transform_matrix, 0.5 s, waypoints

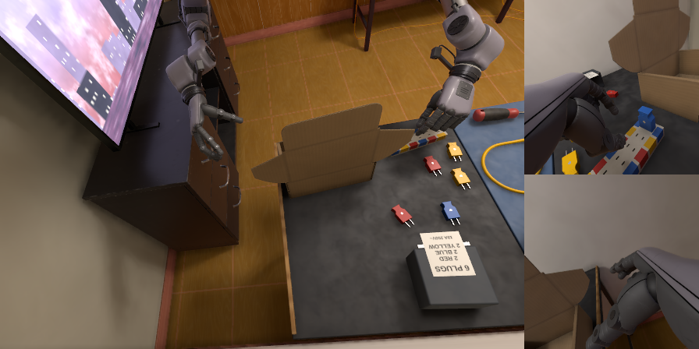R 406 -228 185, 40 75 -53, 89 -46 3, 96, tips 15 -12 123, 26 105 124, 5 106 125, -16 106 122, -40 102 103. L 403 275 80, 14 -48 -86, -91 29 -31, 18, tips 15 -24 124, 22 -69 126, 5 -43 74, -11 -40 66, -27 -38 60. Base. Camera 870 -55 700, -53 -15 -83, 5 98 -20
right matrix: 0.223 0.887 0.403 0.406 0.480 -0.460 0.747 -0.228 0.848 0.027 -0.529 0.185; gripper: 0.096; thumb: 0.015 -0.012 0.123; index: 0.026 0.105 0.124; middle: 0.005 0.106 0.125; ring: -0.016 0.106 0.122; little: -0.040 0.102 0.103
left matrix: -0.396 -0.907 0.140 0.403 -0.828 0.287 -0.483 0.275 0.398 -0.307 -0.865 0.080; gripper: 0.018; thumb: 0.015 -0.024 0.124; index: 0.022 -0.069 0.126; middle: 0.005 -0.043 0.074; ring: -0.011 -0.040 0.066; little: -0.027 -0.038 0.060
base: 0.000 0.000 0.000

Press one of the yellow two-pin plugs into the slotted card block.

right matrix: 0.223 0.887 0.404 0.406 0.480 -0.460 0.747 -0.228 0.848 0.027 -0.529 0.185
left matrix: -0.780 -0.537 0.321 0.407 -0.612 0.761 -0.213 0.329 -0.130 -0.363 -0.923 0.070; thumb: 0.016 -0.024 0.124; index: 0.023 -0.069 0.126; ring: -0.012 -0.040 0.066; little: -0.027 -0.038 0.059
